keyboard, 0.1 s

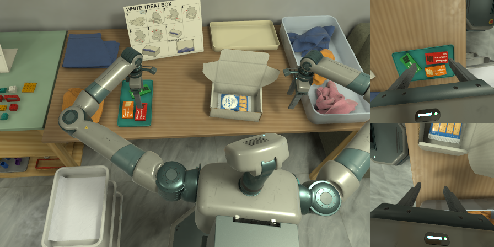R 521 1094 825, 0 100 0, 12 0 99, 76. L -205 1103 847, 1 100 2, 3 2 -100, 108. Base. Camera 1981, 1 85 53, 100 -1 0

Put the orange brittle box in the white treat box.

L> a14 f16 s2
